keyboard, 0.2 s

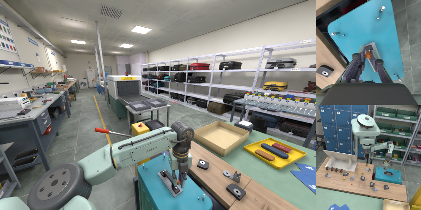R 91 459 356, 0 100 0, -99 0 -16, 16. Base. Head 37 17. Camera 534, 0 29 96, 100 0 0

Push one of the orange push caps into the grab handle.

> a4 f2 w2 x9
